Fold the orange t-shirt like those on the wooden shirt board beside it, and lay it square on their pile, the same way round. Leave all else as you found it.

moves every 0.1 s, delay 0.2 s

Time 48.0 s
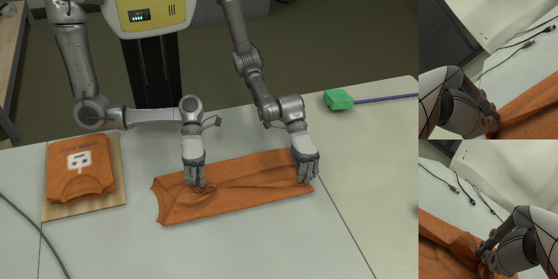C550 R492715386502590456505456411000t519555631i528558637m505543630r489550631e403694441 L574717393512589457476545586000t517457635i525447635m509445637r489449632e536700518

R500500494504499500500t503529482 L500499496505500501500t506457476
R500501494504499500500t503529482 L500499497504500501500t506457476
R500503494504498500500t503529482 L500500497504500501500t506457476
R499503496503498500500t503529482 L500500498503500501500t506457476
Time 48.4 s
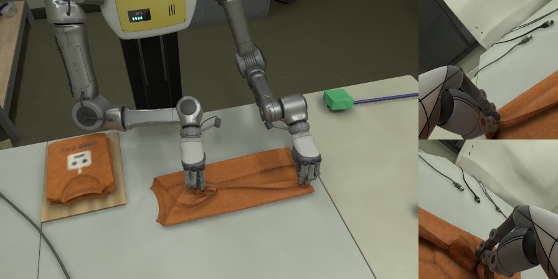C550 R492715383503592461507461408000t519555631i528558637m505543630r489550631e403693439 L574718392511592463475539589000t517457635i525447635m509445637r489449632e538699515

R499502497t503529482 Lt506457477
R499500499501500500500t503529482 L499499500501500500500t506457477
Rt503529482 Lt506457477
Rt503529482 Lt506457476
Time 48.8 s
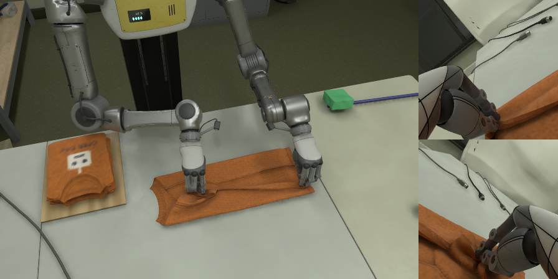C550 R493717381503594465509465407000t519555631i528558637m505543630r489550631e403692438 L574718391509594467475535590000t517457635i525447635m509445637r489449632e540698513

Rt503529482 Lt506457476
Rt503529482 Lt506457477
Rt503529482 Lt506457477
Rt503529482 Lt506457477
Rt503529482 L499498500t506457476
Rt503529482 Lt506457476
Rt503529482 Lt506457477
Rt503529482 Lt506457477
Rt503529482 Lt506457477
Rt503529482 Lt506457476
R499497501500499500500t503529482 L499498500t506457476
R499493500501498500500t503529482 L499497500501500500500t506457477
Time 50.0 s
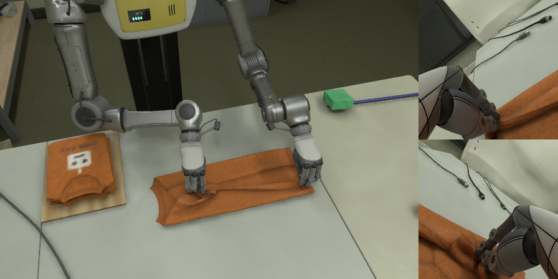C550 R493717381503594466509466407000t519555631i528558637m505543630r489550631e403692438 L574718391509594467475534591000t517457635i525447635m509445637r489449632e540698512

R499489499502497500500t503529482 L499495500502500500500t506457477
R500486497503496500500t503529482e498494490 L499492499502500501500t506457477
R501482494504495500500t503529482e499491486 L500491498503500501500t506457476
R501479489504494500500t503529482 L501490496504500501500t506457476
